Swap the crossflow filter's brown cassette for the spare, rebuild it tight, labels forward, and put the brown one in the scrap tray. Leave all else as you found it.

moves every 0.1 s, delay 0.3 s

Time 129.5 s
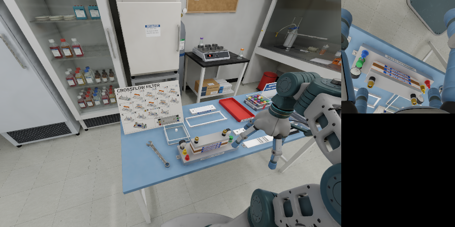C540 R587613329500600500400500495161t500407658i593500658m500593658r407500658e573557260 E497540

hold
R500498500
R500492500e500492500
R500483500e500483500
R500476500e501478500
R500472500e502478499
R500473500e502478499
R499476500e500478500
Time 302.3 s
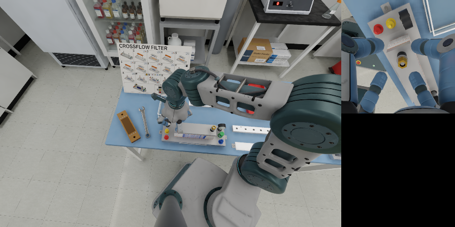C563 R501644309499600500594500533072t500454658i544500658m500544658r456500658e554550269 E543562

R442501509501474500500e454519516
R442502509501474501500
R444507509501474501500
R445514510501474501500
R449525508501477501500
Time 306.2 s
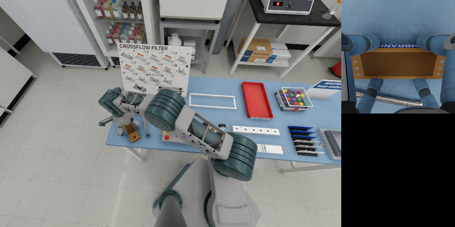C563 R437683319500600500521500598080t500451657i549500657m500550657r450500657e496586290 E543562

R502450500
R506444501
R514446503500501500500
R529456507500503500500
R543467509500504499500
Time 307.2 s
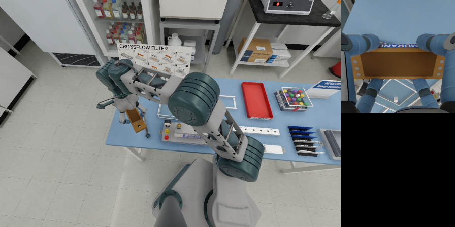C563 R454648323500600501526500596080t500451657i549500657m500550657r450500657e515566286 E543562

R557499512500505499500
R557500513500506500500e537494496
R558500513500506500500e537496495
R558499513499505499500
R556499512500505499500
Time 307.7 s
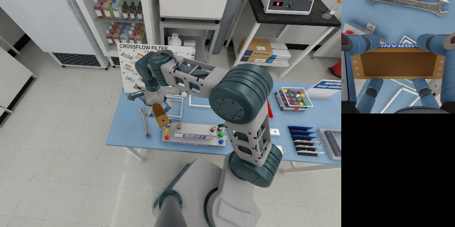C563 R485646330499600501536500593080t500451657i549500657m500550657r450500657e537559284 E543562

R556500513500506500500
R557499513500506500500
R558499513500506499500
R557499512500505499500
R557499512500505500500
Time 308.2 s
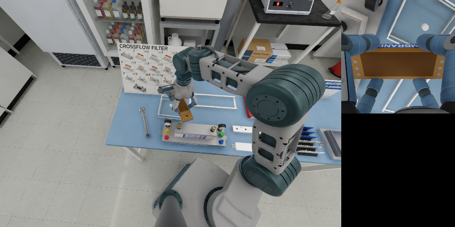C563 R515646337499600501545500589080t500451657i549500657m500550657r450500657e555556281 E543562

R557500513500506500500
R557500513500506500500
R556500513500506499500
R557499512500506499500
R557499513500505500500
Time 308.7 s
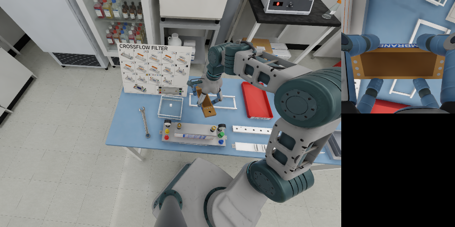C563 R546646344499600501554500584080t500451657i549500657m500550657r450500657e569555280 E543562

R557499513500505500500
R557500513500506500500
R557500512500506499500
R557500513500505499500
R556499513500505499500e523515511
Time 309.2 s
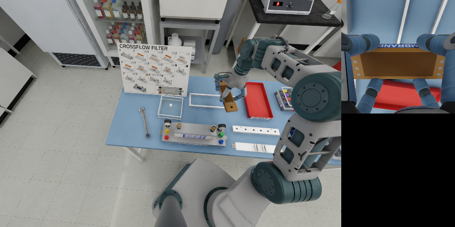C563 R576646350499600500562501578080t500451657i549500657m500550657r450500657e581557282 E543562

R556500513501506500500i484499496m499484496r517499496
R557504512501506500500i484499496m499484496r517499496
R556509512500506499500i484499497m499484497r517499496
R552517512500505499500i484499497m499484497r517499496
R547526512501504500500i484499497m499484497r517499496
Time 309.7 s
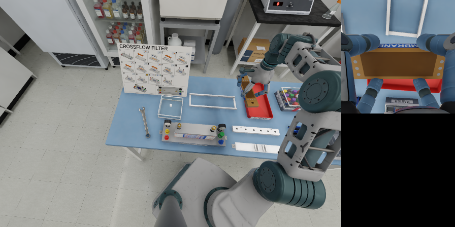C563 R610647358499600500571501571080t500451657i549500657m500550657r450500657e596566290 E543562

R538537509501504500500i484499497m499484497r517499496
R526545507i484499496m499484496r517499496
R512541504i484499496m499484496r517499496
R503530502i484499497m499484497r517499496
R499515501i484499497m499484497r517499496
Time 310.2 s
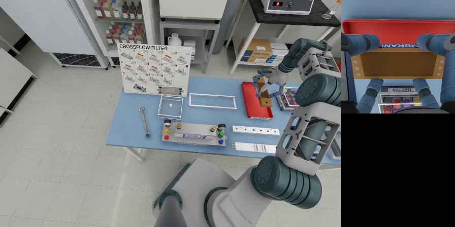C563 R633658363499600500576501565080t500451657i549500657m500550657r450500657e605578298 E543562

R499505500i484499497m499484497r517499496
Ri484499497m498484497r517499496
Ri484499497m498484497r517499496
R499500500i484499497m498484497r517499496
R499509500500501499500i484499497m498484497r517499496
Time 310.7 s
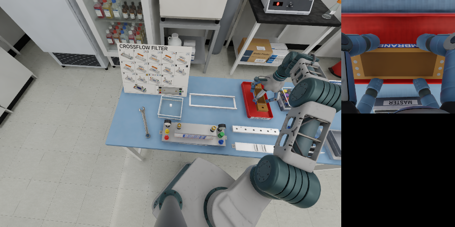C563 R636672364499600500576501565080t500451657i549500657m500550657r450500657e608585301 E543562

R499519500i484499497m498484497r517499497
R499522500i484499497m498484497r517499497
R500519501i484499497m498484497r517499496
R500514500i484499497m498484497r517499496
R500509500i484499497m498484497r517499496
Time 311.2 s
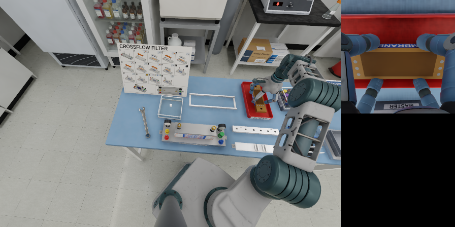C563 R636676364500600500577500564080t500451657i549500657m500550657r450500657e608586302 E543562

Ri484499497m498484497r517499496
Ri484498496m498484496r517499496
R500502500i484498496m498484496r517498496
Ri484498497m498484497r517498496
Rt500507499i488499498m499488498r513499498
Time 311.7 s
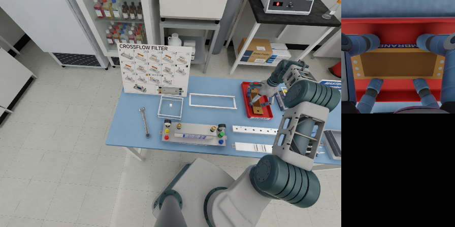C563 R636682364500600500577500564080t500451657i549500657m500550657r450500657e608590303 E543562

Rt500502500i496500500m500496500r504500500
Rt500499500i501500500m500501500r499500500
Rt500497500i503500500m500503500r497500500
Rt500495500i505500500m500505500r495500500
Rt500492500i507500500m500507500r493500500
Ri507500500m500506500r494500500
Rt500497500i504500500m500503500r494500500
R500498500i501500500
R500486500
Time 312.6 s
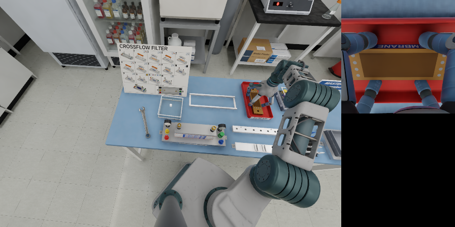C563 R636683364500600500577500564091t500445657i554500657m500555657r445500657e608590303 E543562

R500471500t500494500i506500500m500506500r495500500e500490493
R500457499t500488500i512500500m500512500r490500500e498483491
R499449497e496478490
R492448489r494500500
R486453478
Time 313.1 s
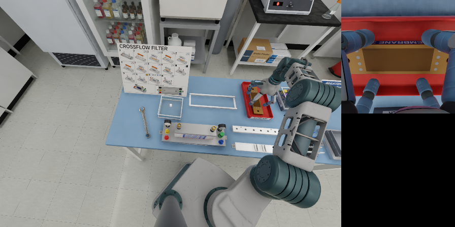C563 R636677364500600500577500564099t500441657i559500657m500559657r439500657e608587302 E543562

R480461467
R477470462
R479479467
R484486475
R491494487
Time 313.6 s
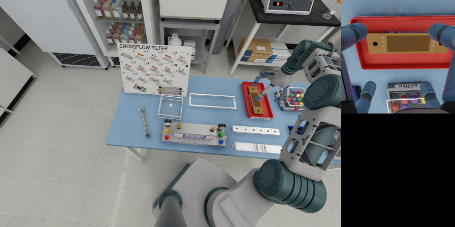C563 R630650354501600501577499564120t500430657i569500657m500569657r431500657e603566286 E543562

hold
hold
hold
hold
hold
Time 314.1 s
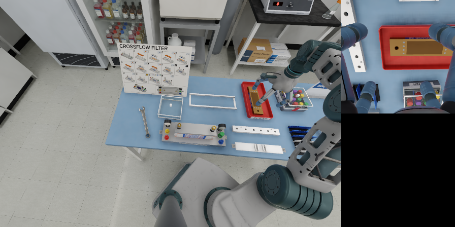C563 R624645345501600501577499564120t500430657i569500657m500569657r431500657e600561279 E543562

hold
hold
hold
hold
hold
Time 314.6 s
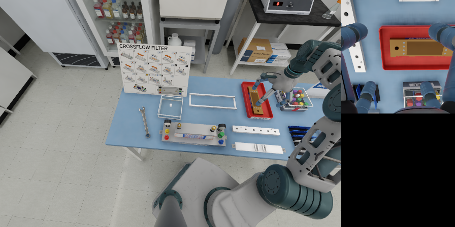C563 R624645345500600500577500564120t500430657i569500657m500569657r431500657e600561279 E543562

hold
hold
hold
hold
hold
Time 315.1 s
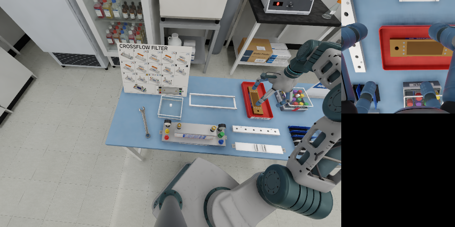C563 R624645345500600500577500564120t500430657i569500657m500569657r431500657e600561279 E543562

done
